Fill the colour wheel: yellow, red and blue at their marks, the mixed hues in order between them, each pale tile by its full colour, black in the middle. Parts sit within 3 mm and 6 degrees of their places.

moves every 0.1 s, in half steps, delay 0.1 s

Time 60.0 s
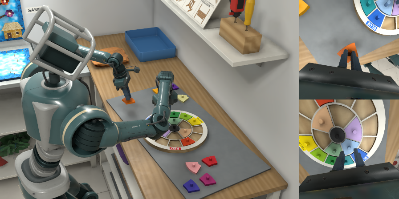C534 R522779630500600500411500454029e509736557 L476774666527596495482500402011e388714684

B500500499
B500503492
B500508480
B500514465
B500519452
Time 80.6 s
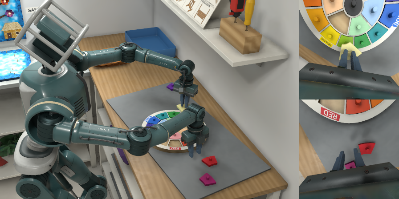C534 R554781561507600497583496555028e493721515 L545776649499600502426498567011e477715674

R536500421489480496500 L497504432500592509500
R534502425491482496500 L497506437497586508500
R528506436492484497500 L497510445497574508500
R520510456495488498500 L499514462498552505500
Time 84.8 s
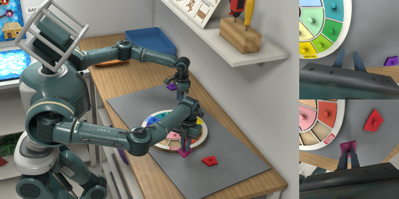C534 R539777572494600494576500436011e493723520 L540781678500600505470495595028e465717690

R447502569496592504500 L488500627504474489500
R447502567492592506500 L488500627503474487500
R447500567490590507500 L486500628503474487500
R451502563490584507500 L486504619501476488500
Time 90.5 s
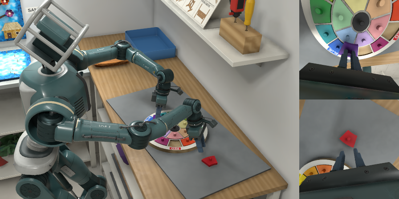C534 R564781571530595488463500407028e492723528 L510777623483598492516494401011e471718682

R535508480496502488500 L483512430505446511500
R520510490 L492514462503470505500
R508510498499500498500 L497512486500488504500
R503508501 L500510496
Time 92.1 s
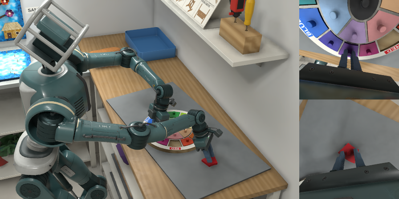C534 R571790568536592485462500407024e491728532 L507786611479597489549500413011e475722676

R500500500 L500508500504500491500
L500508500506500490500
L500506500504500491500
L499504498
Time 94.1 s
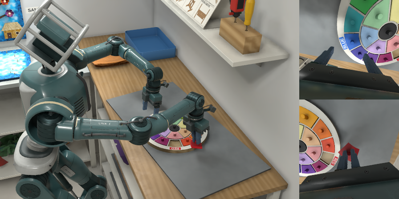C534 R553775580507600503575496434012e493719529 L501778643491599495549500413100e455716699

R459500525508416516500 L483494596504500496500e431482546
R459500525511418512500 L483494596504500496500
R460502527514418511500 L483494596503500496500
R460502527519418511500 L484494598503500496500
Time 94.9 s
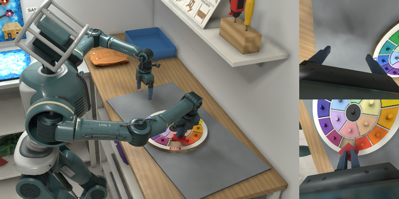C534 R536776592479596519587510549012e492723531 L494775685497600499549500413110e426712712

R478516513517456503500 L486494588503500496500
R488516508509476500500 L488496578501500497500
R496512504 L491498554501500497500
R498510501 L495498530
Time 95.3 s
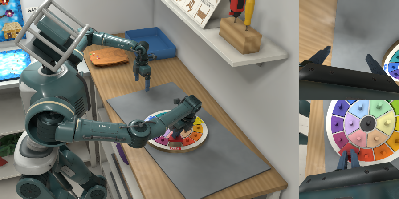C534 R532779594474594522574505567012e492726532 L491775700500600499549500413110e419712714

L498498510502500499500
hold
L500500500
hold
R500500500
R500508500
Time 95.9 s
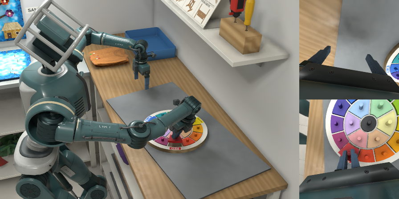C534 R532780594474594521574505567012e491726532 L491774702500600500549500413110e417711714

R502516499
R502520499
R500520500500502500500
R500518500
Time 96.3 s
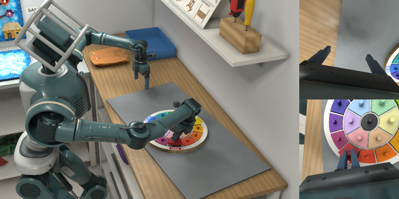C534 R532784594474594522574506567012e491728532 L491774702500600500549500413110e417711714

R501512502
R500506504
R500504504
R501506502504500500500
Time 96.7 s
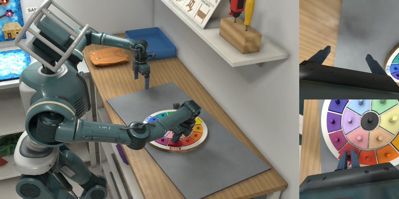C534 R532786594474594522575506566012e491729533 L491774702500600500549500413110e417711714

R500508500509500500500
R500510500511500499500
R500512500511500499500
hold
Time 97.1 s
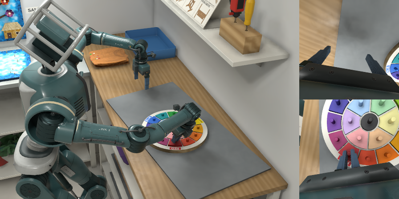C534 R532786594474592529574500567012e491731529 L490774702500600500549500413110e417711714

R500510500
hold
hold
R501500502500500500517
hold
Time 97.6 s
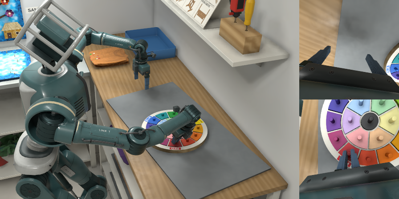C534 R532788594474592529574500567012e491731529 L491774702500600500549500413110e417711714

hold
hold
hold
R500494500
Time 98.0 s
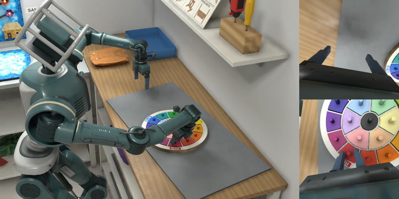C534 R533788594474592529574500567029e491731529 L491774702500600500549500413110e417711714

R499488498
R500478496
R498468487499500498540
R492462466493500495540
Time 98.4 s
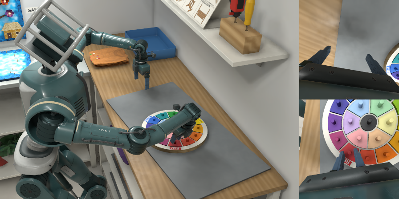C534 R532784594474592529574500567030e491730528 L491774702500600500549500413110e417711714

R486460440487500488540e502492428
R482464420483500484540
R478466403480500483540
R478468399479500481540
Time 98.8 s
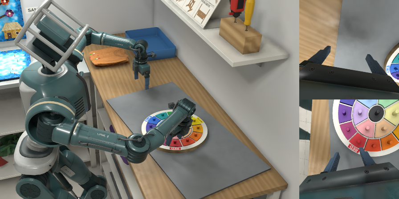C534 R529775577485597518574499567071e491727509 L491774702500600500549500413110e417711714

R478470399478500482539
R479472405478500484500
R483474417482500487500
R489482443489500492500
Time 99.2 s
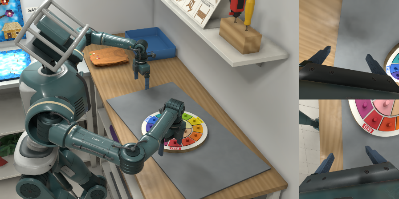C534 R524769559497600504575500567102e488723495 L491774702500600500549500413110e417711714

R494490470494500496500
R496496488
hold
hold
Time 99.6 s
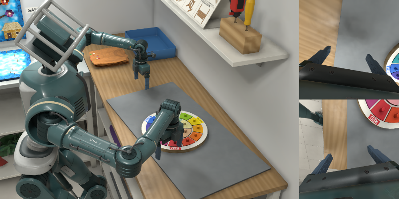C534 R523767553500600500575500567110e485721489 L491774702500600500549500413110e417711714

hold
hold
hold
hold
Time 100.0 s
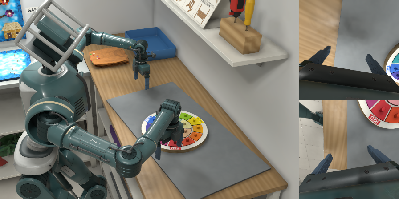C534 R523767553499600500575500567110e486721489 L491774702500600500549500413110e417711714

hold
hold
hold
hold
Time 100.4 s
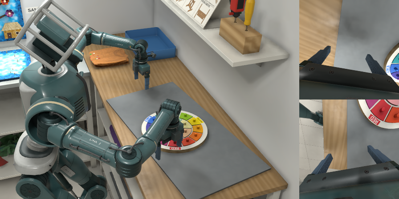C534 R523767553499600500575500567110e486721489 L491774702500600500549500413110e417711714

done
